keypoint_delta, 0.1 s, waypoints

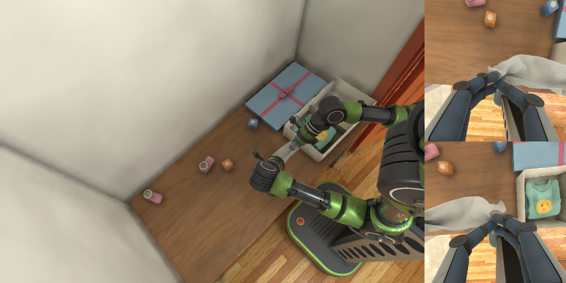R 197 990 449, -14 98 15, 75 0 66, 0, tips 0 -6 145, 12 3 146, -12 4 146. L 64 991 327, -14 98 15, 75 0 67, 0, tips 0 8 143, 12 -3 145, -12 -4 144. Base. Camera 1257, -13 89 43, 99 15 0

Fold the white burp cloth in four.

R508506494502501497502501497t500523487i500483491m500483491 L506506491502500499502500499t500482490i500514493m500512494 B500500500
